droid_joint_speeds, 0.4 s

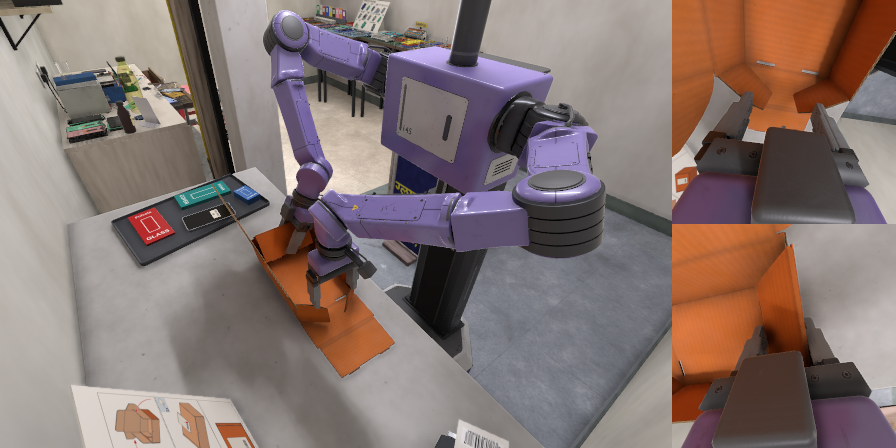R joints 118 15 31 120 -115 -49 134, 469 -121 848, 46 -1 -89, 1 -100 2, 55. L joints 97 37 66 105 -66 -82 1, 469 122 889, 1 0 -100, -100 -2 -1, 85. Torso joints 781. Base. Camera 724 529 1465, -42 -66 -63, -84 54 0

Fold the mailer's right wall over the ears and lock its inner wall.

[0.00, 0.00, 0.00, 0.00, 0.00, 0.00, 0.00, 0.42, 0.00, -0.02, -0.01, -0.01, 0.01, -0.01, 0.01, 0.16, 0.000, 0.000, 0.000, 0.000]
